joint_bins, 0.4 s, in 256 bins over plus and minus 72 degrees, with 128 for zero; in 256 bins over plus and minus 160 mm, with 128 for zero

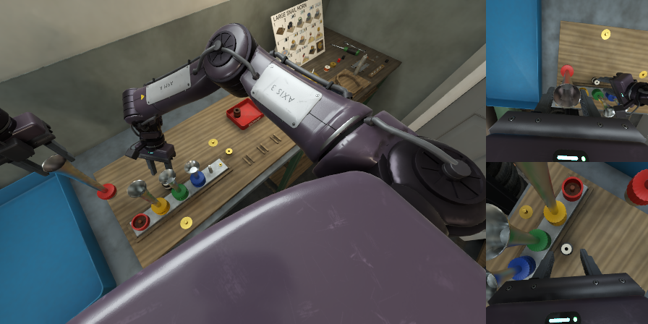R joints 93 -2 -129 58 -46 42 -153, 519 46 109, -26 26 -93, 71 70 0, 51. L joints 120 35 -120 87 -80 25 146, 544 224 314, 0 0 -100, 15 -99 0, 49. Torso joints 858. Camera 114 -33 702, 41 -28 -87, -55 -83 0

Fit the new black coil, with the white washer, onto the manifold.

127 126 127 126 129 129 127 118 128 128 128 128 128 128 128 91 128
